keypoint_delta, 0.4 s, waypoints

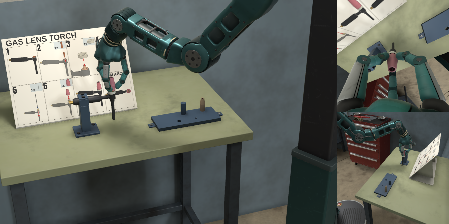R -197 758 1640, -2 100 -1, 74 1 -68, 20, tips 0 -18 152, 15 9 152, -17 10 152. Base. Camera 1771, -1 46 89, 100 2 0

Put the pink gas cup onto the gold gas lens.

R501501497517500499480500508t500510496i488493494m513490493
